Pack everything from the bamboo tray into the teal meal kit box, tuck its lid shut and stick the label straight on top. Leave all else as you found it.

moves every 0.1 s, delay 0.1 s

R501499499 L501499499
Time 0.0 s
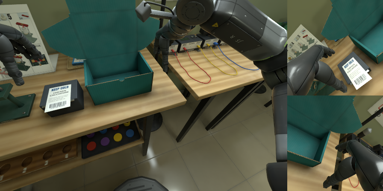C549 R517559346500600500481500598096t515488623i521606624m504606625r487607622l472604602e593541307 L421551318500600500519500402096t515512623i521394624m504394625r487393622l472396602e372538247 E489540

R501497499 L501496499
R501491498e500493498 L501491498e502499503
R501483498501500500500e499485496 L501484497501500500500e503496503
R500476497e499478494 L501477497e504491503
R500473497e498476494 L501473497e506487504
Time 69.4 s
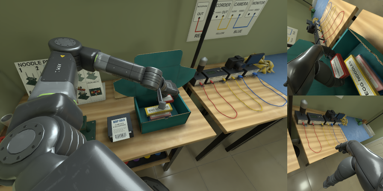C546 R610563310500600499561501580096t515488623i521606624m504606625r487607622l472604602e624542222 L529617353492594533403500476069t515495625i523411626m507411625r490457556l478459551e434550345 E537546

L500525500i500514500m499516498
L499517499
L500511499
L500505500
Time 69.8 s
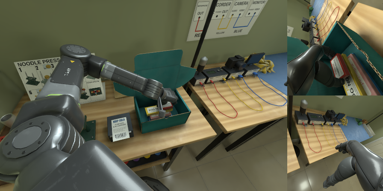C546 R610562310500600499561500580096t515488623i521606624m504606625r487607622l472604602e624542222 L530629354492594533403500476069t515495625i524411626m506411625r490457556l478459551e437556346 E537546

hold
hold
L499499500t500477499i500510500m499512499
L499497500t500492500i500503500m500504500
Lt500501500i500499500m500499500
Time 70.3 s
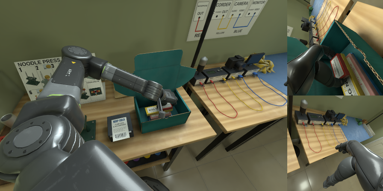C546 R610562310500600499561500580096t515488623i521606624m504606625r487607622l472604602e624542223 L530630354492594533403500476069t515495625i524411626m506411625r490457556l478459551e437557347 E537546

L500494499t500501500i500499500m500499500
L500485498t500501500i500498500m500498500
L500473498t500502500i500498500m500498500
L500457498500499500500t500506500i500494500m500494500r500501501l500501501e495478499
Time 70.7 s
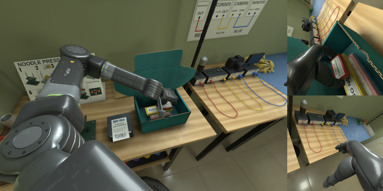C546 R610562310500600499561500580096t515488623i521606624m504606625r487607622l472604602e624542222 L530627354492594533403500476074t515498625i524408626m507409626r490457556l478459551e437556346 E537546

L499446499500498500500m500494500r500501504l500501504e494472497
L499438499500498500500l500501503
L498437499500498500500r500501507l501502503
L498437499499497500500l501502503
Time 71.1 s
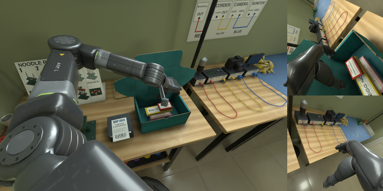C546 R610563310500600499561500580096t515488623i521606624m504606625r487607622l472604602e624542222 L530607354492594533403501474086t515504625i524403626m507403626r490459560l478460555e434548345 E537546

L497438499499496499500r500501504l501501503
L496437500499495499500e495475494
L494438501499495499500r500500501l500500502e495475493
L492438503499494499500e495475492
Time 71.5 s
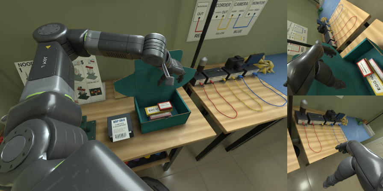C546 R610563310500600499561500580096t515488623i521606624m504606625r487607622l472604602e624542222 L528584354491595531405502469086t515504625i524403626m507402626r490460565l479461558e431538343 E537546

L489439504498493498500
L484441509498490498500l500499501
L478444514498488497500i500499500
L471452521498486497500
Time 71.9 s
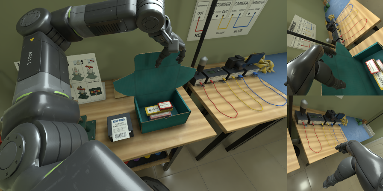C546 R610562310500600499561500580096t515488623i521606624m504606625r487607622l472604602e624542223 L523560357491595528409503459086t515504625i524403626m507402626r490460566l479461559e429530340 E537546

L465461527497484497500
L460474533497482497500e480501491
L456484538497482496500e478506491
L455493540497482496500e479510492
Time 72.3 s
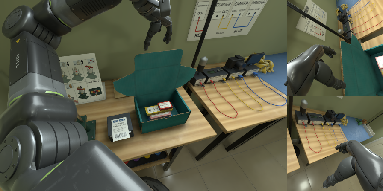C546 R610562310500600499561500580096t515488623i521606624m504606625r487607622l472604602e624542222 L510547368490597522420505440087t515504625i524402626m507402626r490460566l479461560e423528337 E537546

L454499541498483497500e480514493
L455504541498483497500e482514493
L455508541498484497500e483514493
L456510540498484497500e486512494
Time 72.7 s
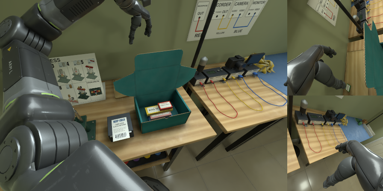C546 R610562310500600499561500580096t515488623i521606624m504606625r487607622l472604602e625542222 L493548384490598516436506423087t515504625i524402626m507402626r490460566l479461560e415533334 E537546

L456513539498484497500
L457518538498484497500
L458523537498484497500
L461528535498484497500
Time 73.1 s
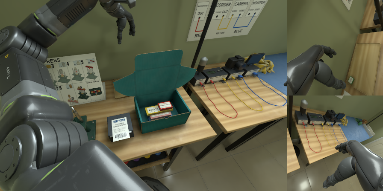C546 R610563310500600499561500580096t515488623i521606624m504606625r487607622l472604602e625542222 L476554399492599511454506412087t515504625i524402626m507402626r490460566l479461560e410538332 E537546

L464533532498484497500
L468539528498484497500
L471544525499485498500
L474548522499486498500
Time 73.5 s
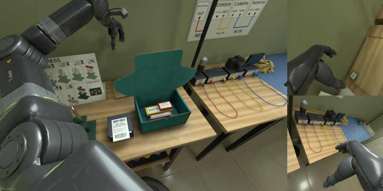C546 R610563310500600499561500580096t515488623i521606624m504606625r487607622l472604602e625542222 L463568412494600505474504404087t515504625i524402626m507402626r490460566l479461560e407543331 E537546

L477552519499487497500
L481554516499488497500e498507498
L484556513499489498500
L487556510499490498500
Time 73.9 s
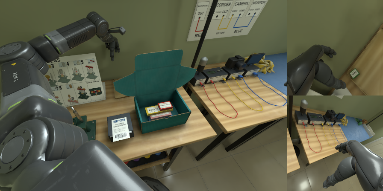C546 R610562310500600499561500580096t515488623i521606624m504606625r487607622l472604602e625542222 L454589419497600503490502401087t515504625i524402626m507402626r490460566l479461560e406547330 E537546

L490558507499492498500
L493558505499493498500
L494559504500494499500
L495560503500495499500
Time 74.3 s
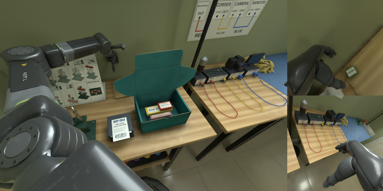C546 R610562310500600499561500580096t515488623i521606624m504606625r487607622l472604602e625542222 L451608422499600500500500400087t515504625i524402626m507402626r490460566l479461560e408550332 E537546

L497558501500496499500e514509511
L498549500
L500537499
L500521499
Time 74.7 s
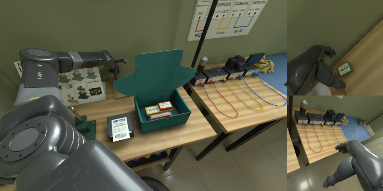C546 R610562310500600499561500580096t515488623i521606624m504606625r487607622l472604602e625542222 L450632423500600500505500400087t515504625i524402626m507402626r490460566l479461560e413554335 E537546

hold
hold
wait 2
Lt500498500i499501500m500502500
Lt500492500i499507500m500508500
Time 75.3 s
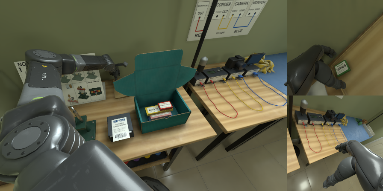C546 R610562310500600499561500580096t515488623i521606624m504606625r487607622l472604602e625542222 L450636423500600500505500400086t515504625i524402626m507403626r490460566l479461560e414555336 E537546

Lt500489500i500510500m500511500
L500499498t500490500i500510500m500511500
Lt500491500i500510500m500505500
Lt500497500i500503500m500505500
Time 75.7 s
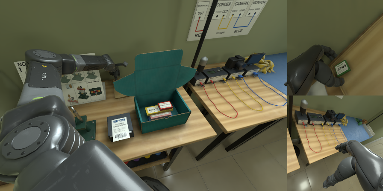C546 R610562310500600499561500580096t515488623i521606624m504606625r487607622l472604602e625542222 L449636423500600500505500400063t515492625i524413626m507415626r490460566l479461560e414555336 E537546

Lt500498500i500503500
Lt500499500i500500499
Lt501489499i500506499m500505498r500500498l500500498
Lt500501500i500500499m500501500r499500500l501500500
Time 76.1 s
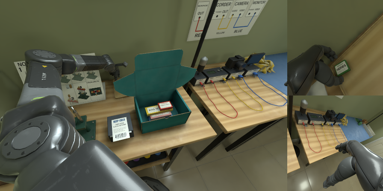C546 R610562310500600499561500580096t515488623i521606624m504606625r487607622l472604602e625542222 L449637423500600500505500400055t515489625i523417625m507419626r490460566l479461560e414555336 E537546

L500498499t500501500i500500501m500499500r500500501
Li500499501l500500501
Lt500501500
L500499499
hold
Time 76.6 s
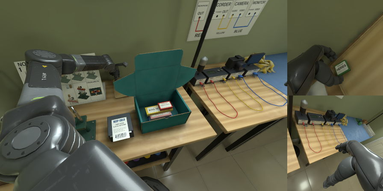C546 R610562310500600499561500580096t515488623i521606624m504606625r487607622l472604602e625542222 L449636423500600500505500400054t515488625i523419626m507419625r490460566l479461560e414555336 E537546

hold
hold
L501499498
L501500498
L500504498
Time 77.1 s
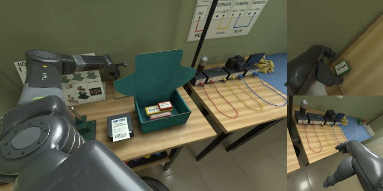C546 R610562310500600499561500580096t515488623i521606624m504606625r487607622l472604602e625542222 L449637423500600500505500400054t515488625i523419626m507419625r490460566l479461560e414555336 E537546

L500508499
L500512499
L501513498
L501511496
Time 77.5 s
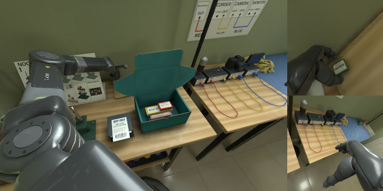C546 R610562310500600499561500580096t515488623i521606624m504606625r487607622l472604602e625542222 L449641423500600500505500400054t515488625i523419626m507419625r490460566l479461560e416557337 E537546

L500507496
L500503496
hold
hold
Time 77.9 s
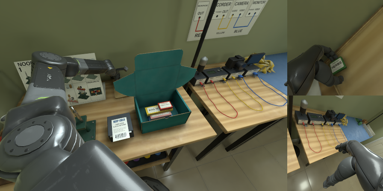C546 R610562310500600499561500580096t515488623i521606624m504606625r487607622l472604602e625542222 L450644422500600500505500400054t515488625i523419626m507419625r490460566l479461560e416558337 E537546

hold
Lt500494500i500505500m500506500
Lt500489500i500511500m500511500
L500499499t500488500i500511500m500511500
Lt501493499i500504499m500503499r500500499l500500499
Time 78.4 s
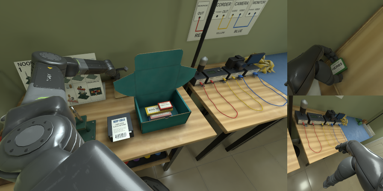C546 R610562310500600499561500580096t515488623i521606624m504606625r487607622l472604602e625542222 L450644422500600500505500400040t515481625i524426626m507426625r490460566l479461560e416558337 E537546

Lt501483496i499507498m499506498r500500497l500500497
Lt502473492i499512497m499511496l501500497
Lt502473492i499514497m499512496r500500497
Lt503472492i499516496m500515495r500500497l501499498
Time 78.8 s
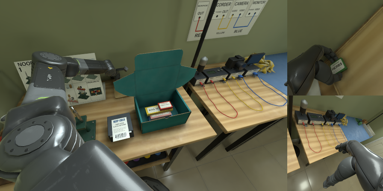C546 R610562310500600499561500580096t515488623i521606624m504606625r487607622l472604602e625542222 L450644422500600500505500400036t515478624i524426626m506427625r491460563l479461557e416558337 E537546

Ll500500498
Li498516496r499500497l500500498
Ll500500498
Lr500499497l500499498
L500492498500501500500
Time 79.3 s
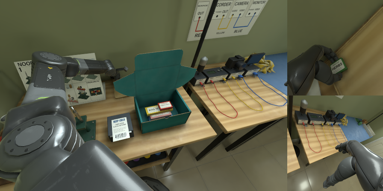C546 R610562310500600499561500580096t515488623i521606624m504606625r487607622l472604602e625542222 L449644422500600500505500400036t515478624i524427625m507427625r490460560l479460554e416558337 E537546

L500481497500502500500r500499498l500499498
L500471490500507500500
L500468478500515500500
L498470463500523500500r500499499l500499499
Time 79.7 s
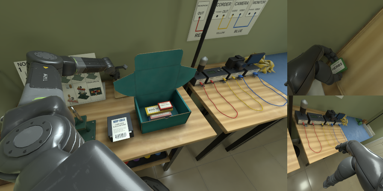C546 R610562310500600499561500580096t515488623i521606624m504606625r487607622l472604602e625542222 L449639421500600500502500400036t515478624i524427625m507427625r490459557l478459552e413556335 E537546

L497474451500528500500
L495480442500529500500
L495484439500528500500
L494488438500526500500
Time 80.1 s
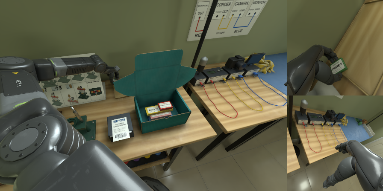C546 R610562310500600499561500580096t515488623i521606624m504606625r487607622l472604602e625542222 L448629405500600500470500405036t515478624i524427625m507427625r490458556l478458551e397555322 E537546

L494490437499525500500e470509451
L494492437499524500500e472508450
L495493437499523499500e477508451
L495494436499523499500e480505450
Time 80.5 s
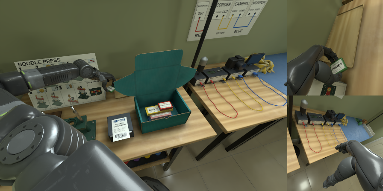C546 R610562310500600499561500580096t515488623i521606624m504606625r487607622l472604602e625542222 L446625382499600501440500420036t515478624i524427625m507427625r490458556l478458551e385557304 E537546

L497494437499522500500e484505452
L500493437499523500500e488504455
L505492438499523500500e491503458
L513491442499524500500e494500468
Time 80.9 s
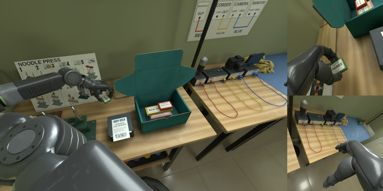C546 R610562310500600499561500580096t515488623i521606624m504606625r487607622l472604602e625542223 L445623362500600501422501438036t515478624i524427625m507427625r490458556l478458551e379559285 E537546

L522490448499524500500e498499483
L533487459498524500500e500500502
L544485472498523500500
L553484486499520500500
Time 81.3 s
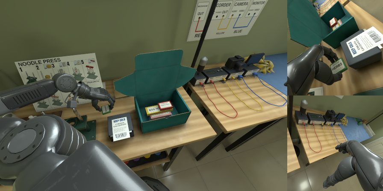C546 R610562310500600499561500580096t515488623i521606624m504606625r487607622l472604602e625542223 L452619339500600501405500468036t515478624i524427625m507427625r490458556l478458551e377559277 E537546

L559485497499517500500
L561486505499513500500
L561488510499509500500
L561491513
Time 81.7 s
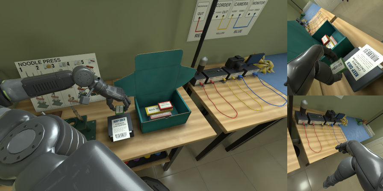C546 R610562310500600499561500580096t515488623i521606624m504606625r487607622l472604602e625542223 L472614336500600500400500491036t515478624i524427625m507427625r490458556l478458551e382557298 E537546

L561495515501499499500
L558503516501494499500
L553512516501490499500
L544523513500488500500
